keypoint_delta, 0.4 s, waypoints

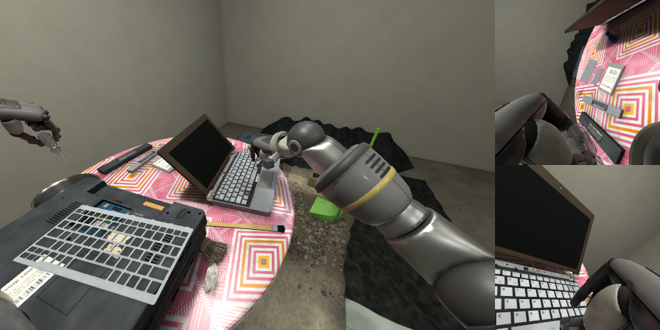R 27 305 408, -16 96 24, -53 -29 80, 7, tips 13 25 105, 13 53 106, 6 37 62, -8 34 55, -18 33 50. L -489 200 358, -25 94 24, -65 2 -76, 7, tips 14 -25 104, 13 -51 105, 5 -38 52, -9 -36 47, -18 -35 43. Camera 390, 0 61 79, 100 0 0

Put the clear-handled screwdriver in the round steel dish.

R500500500498499504503501497t500501500i500500500m500500500l500500500 L477515479512494534510494515t500475490i505524488m500500500r500501500l501501501
